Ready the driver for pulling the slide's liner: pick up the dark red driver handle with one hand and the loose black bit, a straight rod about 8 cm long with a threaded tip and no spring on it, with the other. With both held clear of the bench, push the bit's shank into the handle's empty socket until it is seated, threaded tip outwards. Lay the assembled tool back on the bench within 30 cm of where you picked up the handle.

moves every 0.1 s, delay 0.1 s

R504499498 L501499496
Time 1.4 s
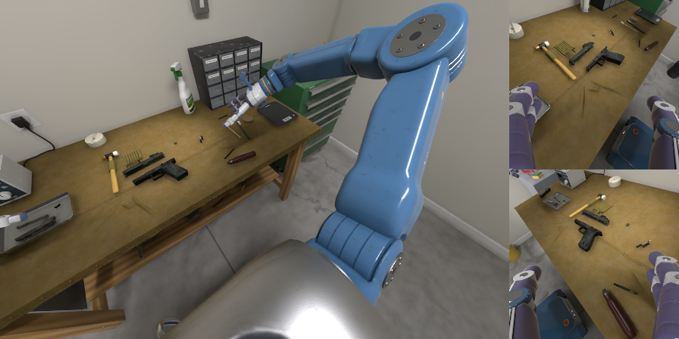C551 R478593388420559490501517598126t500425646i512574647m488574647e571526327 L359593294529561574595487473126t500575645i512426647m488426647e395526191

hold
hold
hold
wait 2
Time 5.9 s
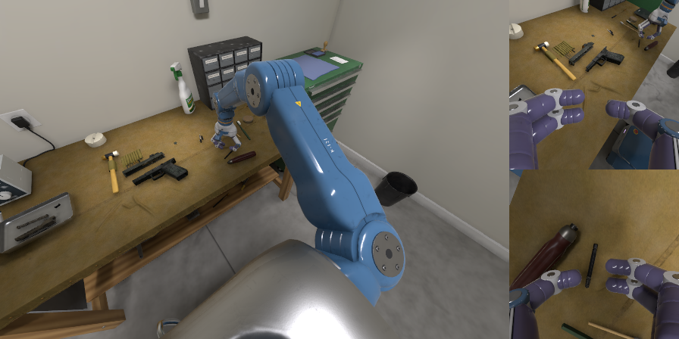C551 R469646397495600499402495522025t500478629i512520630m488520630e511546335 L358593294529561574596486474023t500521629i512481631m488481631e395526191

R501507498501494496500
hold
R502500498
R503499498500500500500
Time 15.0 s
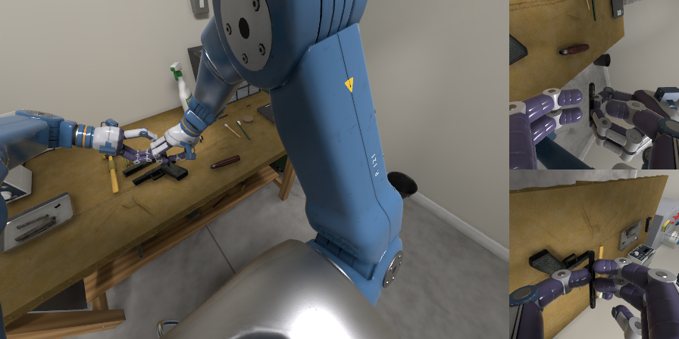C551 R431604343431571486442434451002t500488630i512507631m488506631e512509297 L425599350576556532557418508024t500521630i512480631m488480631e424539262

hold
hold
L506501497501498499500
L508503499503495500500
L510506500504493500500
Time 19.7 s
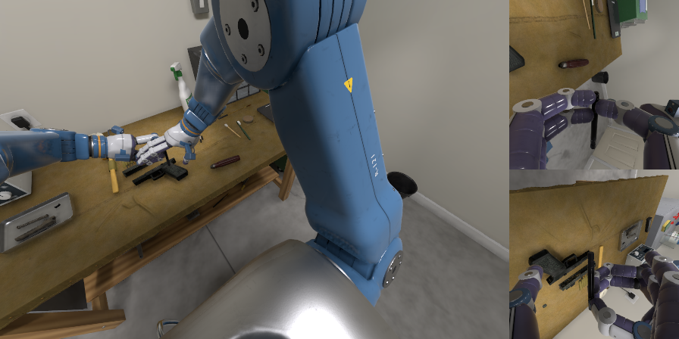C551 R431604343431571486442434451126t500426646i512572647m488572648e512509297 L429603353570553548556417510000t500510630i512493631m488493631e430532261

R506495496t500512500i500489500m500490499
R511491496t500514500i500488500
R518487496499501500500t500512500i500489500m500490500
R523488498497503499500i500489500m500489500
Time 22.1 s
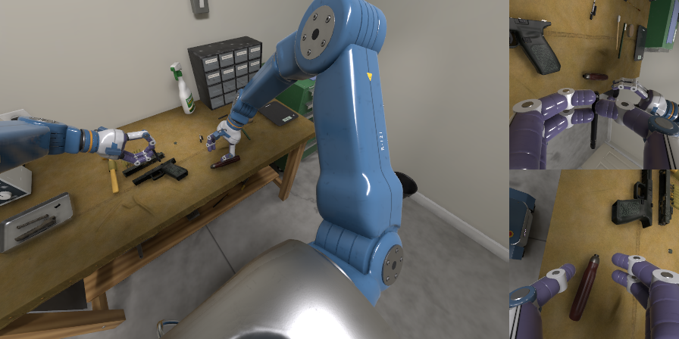C551 R466628375451587491432468565044t500469646i512529647m488530647e536523328 L414606357552569550554428544000t500510630i512493631m488493631e427533260

R515515516492517494500 L482504503492487503500
R515514516493517495500 L482503503493487504500
R514513514494516495500 L484503502494488503500
R513511512495513496500 L488502501495490502500
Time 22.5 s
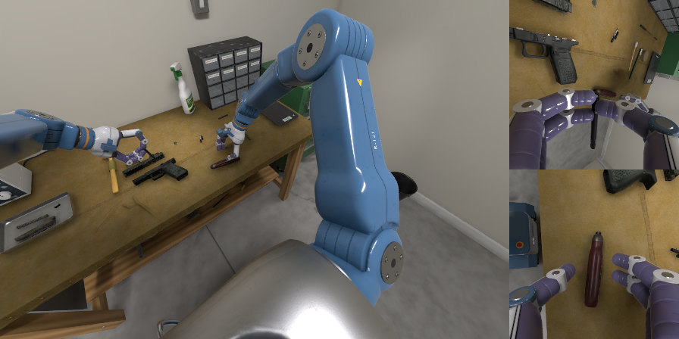C551 R472635382455589493448480583044t500469646i512530647m488530647e537528333 L405609359539577551547436561000t500510630i512493631m488493631e426535261

R510508508496510497500 L493501500497493502500
R508505506497507497500 L496501499498495502500
hold
hold
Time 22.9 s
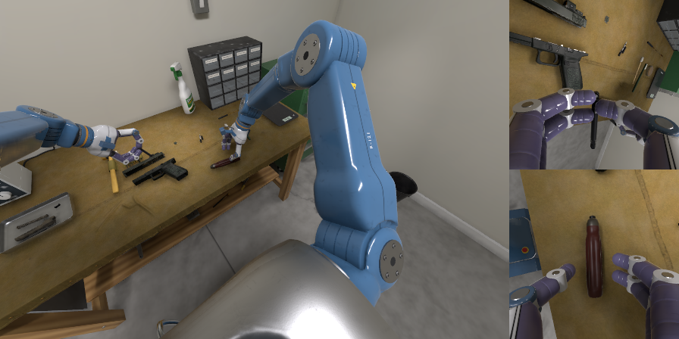C551 R474638385458590493455486588044t500469646i512530647m488530647e537530334 L401610360533579551543439567000t500510630i512493631m488493631e426535261

R502499498500501500500
hold
R502500499
R501504499
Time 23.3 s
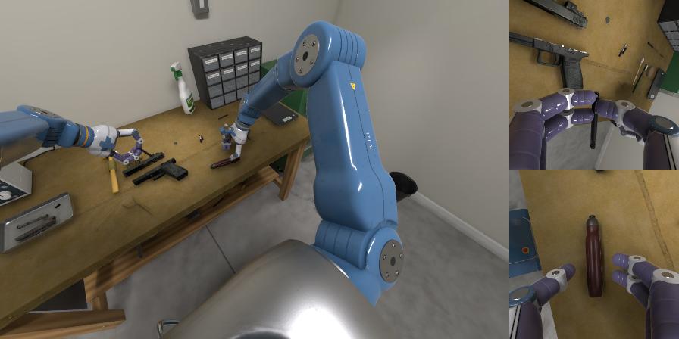C551 R474638385458590493456486589044t500469646i512530647m488530647e536531335 L402610360533579551543439567000t500510630i512493631m488493631e426535261

R498510498
R494518496501501500500
R492523496
R492523496
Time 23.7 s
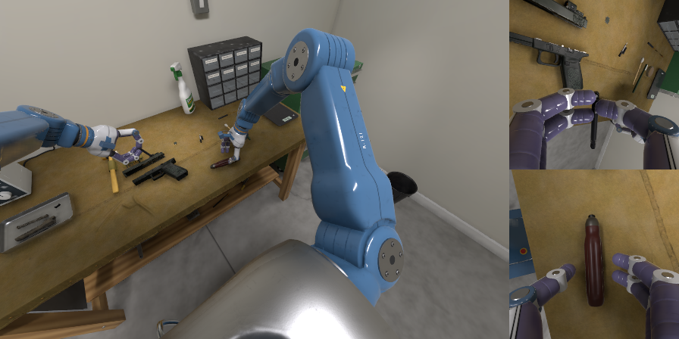C551 R471645384458590494456486589044t500469646i512530647m488530647e531534336 L402610360533579551543439567000t500510630i512493631m488493631e426535261

R493520497t500501500
R495514498t500507498i500495499m500495499
R497509498t500504500i500497500m500497500
Rt500508498i500493499m500493499
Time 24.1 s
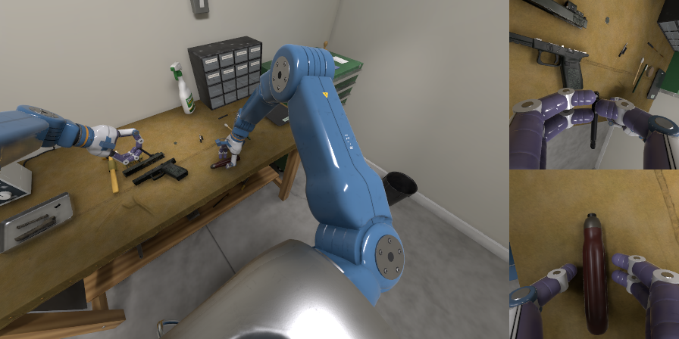C551 R468652383458590494456486589039t500472645i512528646m488528646e527538337 L402610360533579551543439567000t500510630i512493631m488493631e426535261

R501500499t500499500i500500501m500500501
Rt500499500i500500501m500500501
Rt500503501i500496500m500496500
Rt500503501
Rt500504501i500494500m500494500
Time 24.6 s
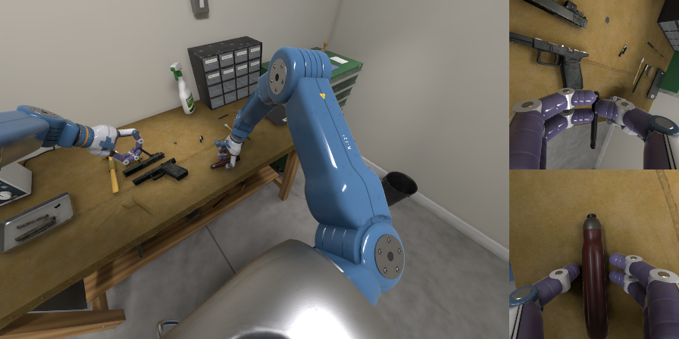C551 R468652383458590494456486589033t500475645i512524647m488524647e526539337 L402610360533579551543439567000t500510630i512493631m488493631e426535261

Rt500505500i500495500m500495500
Rt500505500i500495500m500495500
Rt500501500i500499500m500499500
Rt500511496i500491497m500492497
Rt500522490i500483493m500483493
Rt500530485i500477490m500477490
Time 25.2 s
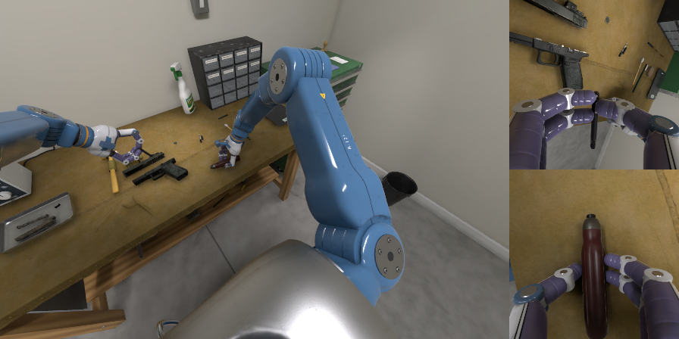C551 R468652383458590494456486589023t500479645i512519646m488519646e526539337 L402610360533579551543439567000t500510630i512493631m488493631e426535261

hold
Rm500477491
hold
hold
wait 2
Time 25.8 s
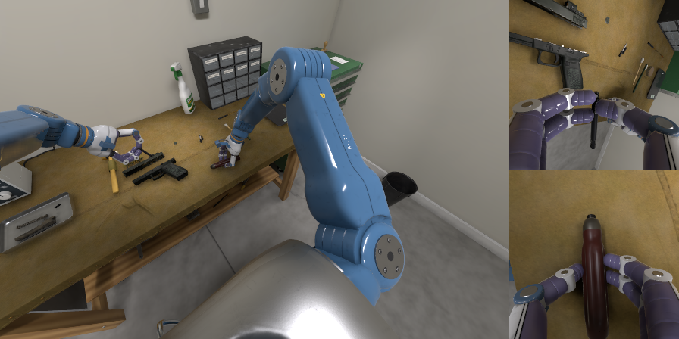C551 R468652383458590494456486589022t500480645i512519646m488519646e526539337 L402610360533579551543439567000t500510630i512493631m488493631e426535261

R503498500
hold
hold
Lt500483486m500513493
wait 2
R502497499 L501499498501498500500
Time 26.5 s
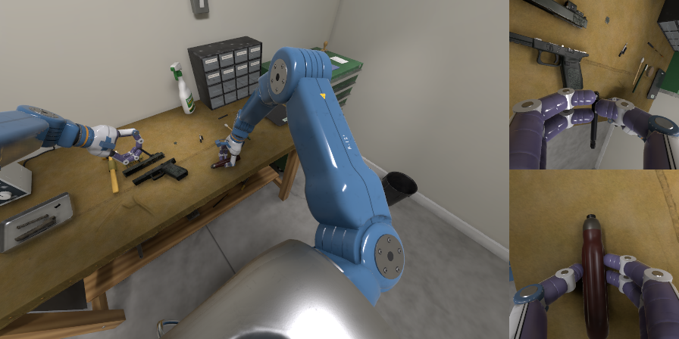C551 R468652384458590494457486589022t500480645i512519646m488519646e526539337 L402610360533579551543439567000t500510630i512493631m488493631e426535261

R502493499 L498501500501496500500
R502486498 L495503502502493500500
R502478498 L492505504502490501500
R499469498499502500500 L488505506504486501500
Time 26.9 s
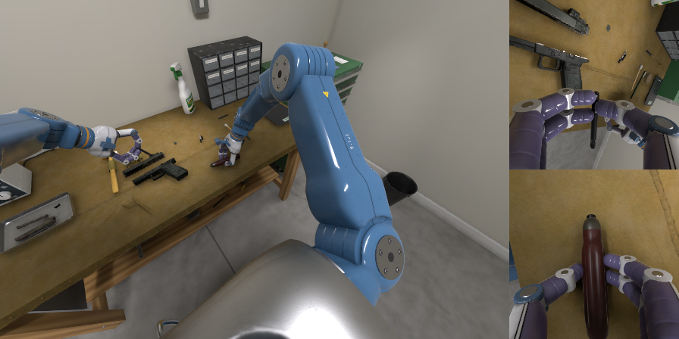C551 R468648384458590494457486589022t500480645i512519646m488519646e528536336 L398611362528579555537438569000t500510630i512493631m488493631e426536261

R494463497499504500500 L486507507505484501500
R484463494498507500500 L485508508505484500500
R474467491496510500500 L485508509506484500500
R463474488495514500500 L484509509507484500500
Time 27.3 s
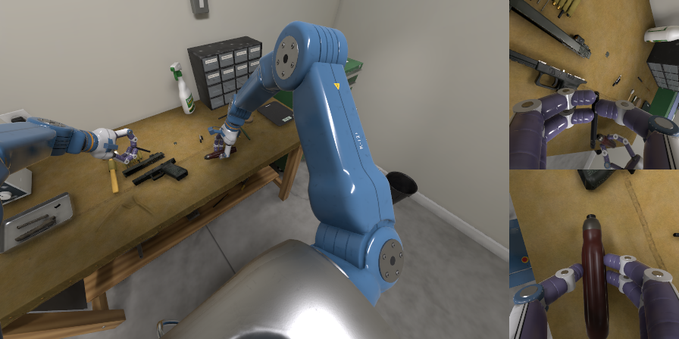C551 R461633382457590495465489593022t500480645i512519646m488519646e525528330 L390615367513575565520433572000t500510630i512493631m488493631e425537262

R457480486494517501500 L485509508507484499500
R453482485493518502500 L485509508508484499500
R453482485493518503500 L488508506508485499500
R454483485493517502500 L494508504507488499500
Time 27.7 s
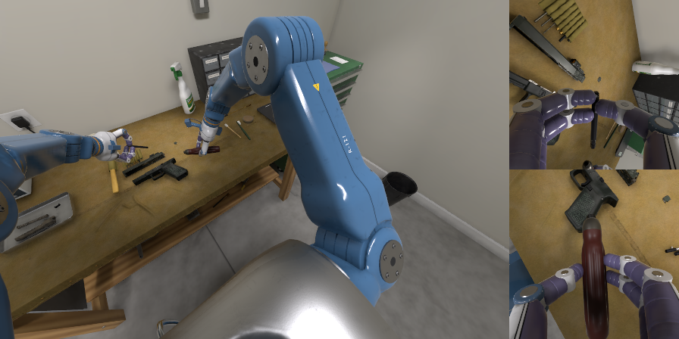C551 R445627377456590497486496599022t500480645i512519646m488519646e515526323 L383618372500569573506427568000t500510630i512493631m488493631e425540264

R455484486494515502500 L501506502506490499500
R460488489495512502500 L509505499505493499500
R468491492497508502500 L514504496503496499500
R478494495498504502500 L516502494
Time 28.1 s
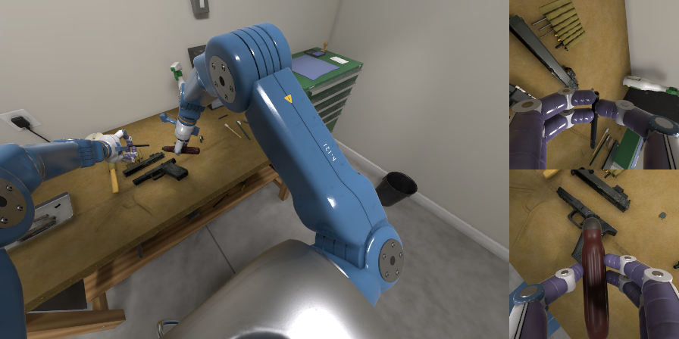C551 R425621373454589499507504600022t500480645i512519646m488519646e501528315 L383621375491563577495422563000t500510630i512493631m488493631e428542266

R488496497 L514501493
R496498498 L510500493
L507500493
hold
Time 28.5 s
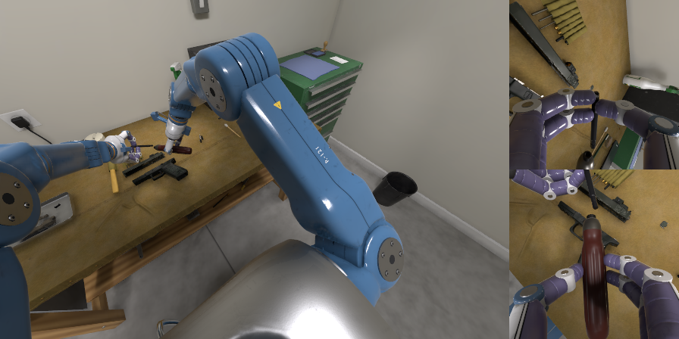C551 R421621373453588499508505600022t500480645i512519646m488519646e499530315 L385621375491563577495422563000t500510630i512493631m488493631e429541266

hold
L505500493
L506500491
L508501490500499499500
L509501490500499498500
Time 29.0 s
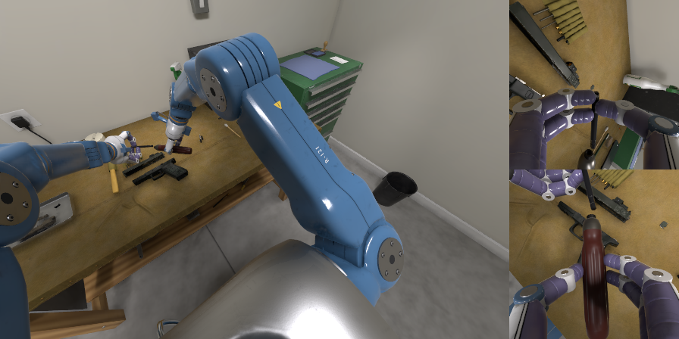C551 R421621373453588499508505600022t500480645i512519646m488519646e499530315 L386621374491563577494423563000t500510630i512493631m488493631e430540266

L509502492
L508501493
L508501493
hold
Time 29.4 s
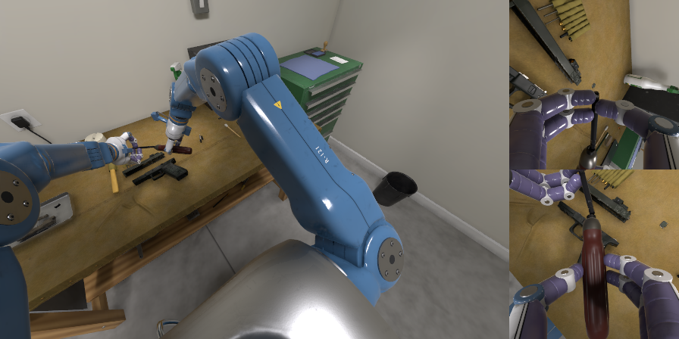C551 R421621373453588499508505600022t500480645i512519646m488519646e499530315 L387622373491564577493423563000t500510630i512493631m488493631e431539266

L507501492
L506501491
L506501490
L505501491501502500500
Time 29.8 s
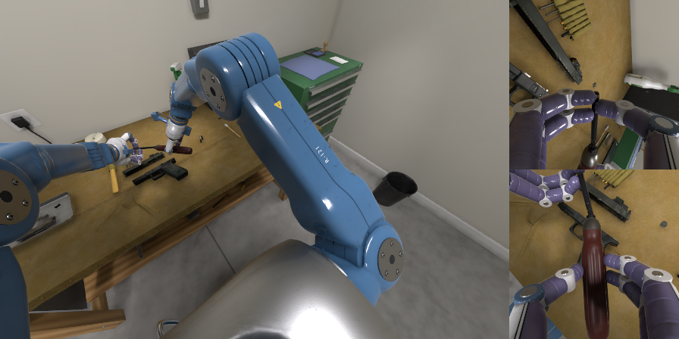C551 R422621373453588499508505600022t500480645i512519646m488519646e499530315 L387622372491563577493423563000t500510630i512493631m488493631e431539266

L504500494501506502500
L504500497500508503500
L505498499500509503500
L505498499500509503500
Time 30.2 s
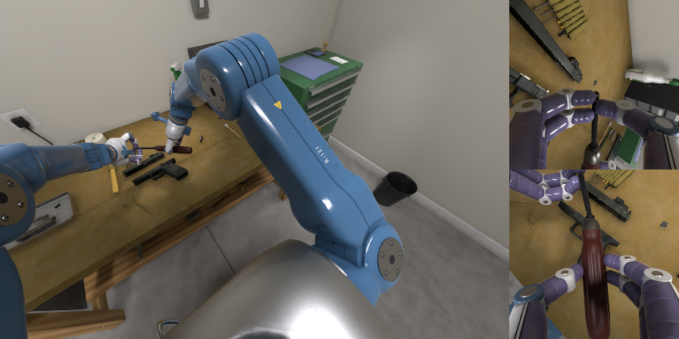C551 R422621373453588499508505600022t500480645i512519646m488519646e499530315 L388622373496563577501423563000t500510630i512493631m488493631e429540265

L506498499500509502500
R501498497 L506498499500507502500
Rt500527487i500478491m500476490 L507498498501504501500
L508498497
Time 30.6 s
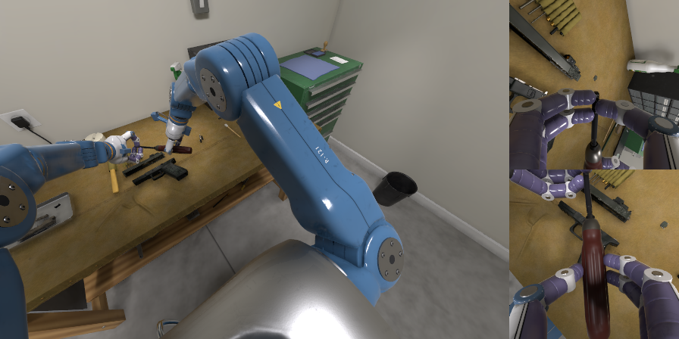C551 R421621373453588499508505600022t500480645i512519646m488519646e499530315 L388621375501564577509423563000t500510630i512493631m488493631e427542266

L509498497
L508498497
L507499496500501500500
hold
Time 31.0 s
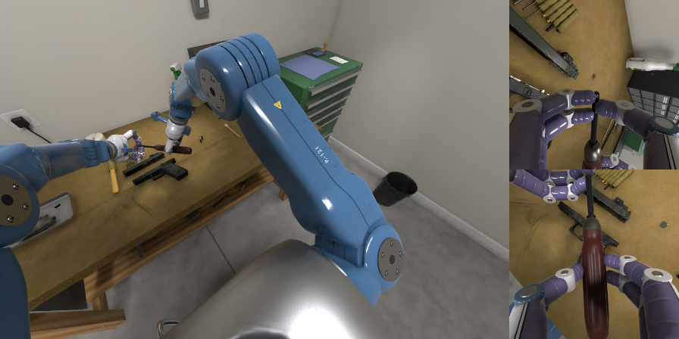C551 R421621373453588499508505600022t500480645i512519646m488519646e499530315 L389621375501563577509423563000t500510630i512493631m488493631e428542266

hold
hold
L506499495
L508499495
L510499495
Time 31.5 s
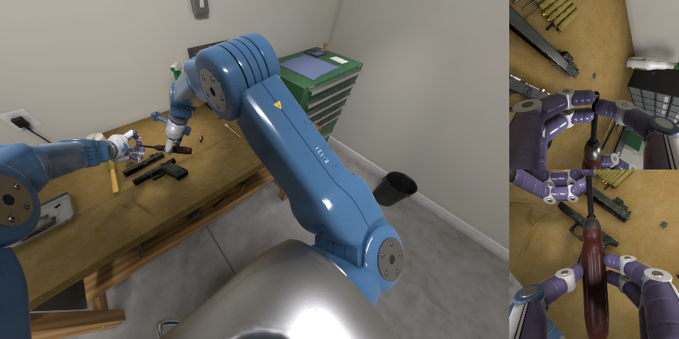C551 R421621373453588499508505600022t500480645i512519646m488519646e499530315 L390621375501564577509423563000t500510630i512493631m488493631e428542266

L511500494
L511500494
L512500495
L513500495
